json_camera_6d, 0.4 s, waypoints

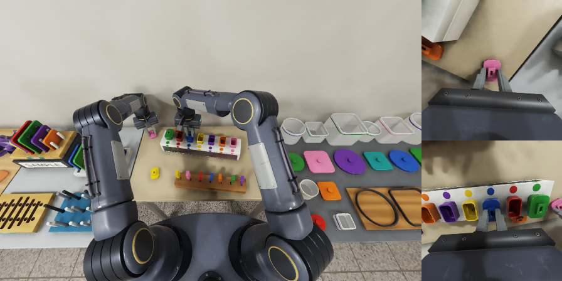R -101 -34 806, 0 58 82, -99 -12 8, 15. L -334 -47 924, 0 59 81, -90 35 -25, 26. Base. Camera 748, 0 -58 -81
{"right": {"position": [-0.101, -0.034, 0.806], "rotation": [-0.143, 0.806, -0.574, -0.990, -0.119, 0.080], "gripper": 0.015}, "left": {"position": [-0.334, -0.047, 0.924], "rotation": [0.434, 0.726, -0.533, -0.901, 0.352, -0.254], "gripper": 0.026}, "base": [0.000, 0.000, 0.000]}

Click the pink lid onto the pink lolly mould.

{"right": {"position": [-0.100, -0.033, 0.807], "rotation": [-0.143, 0.806, -0.575, -0.990, -0.118, 0.082], "gripper": 0.026}, "left": {"position": [-0.334, -0.046, 0.927], "rotation": [0.433, 0.727, -0.532, -0.901, 0.351, -0.255], "gripper": 0.000}, "base": [0.000, 0.000, 0.000]}
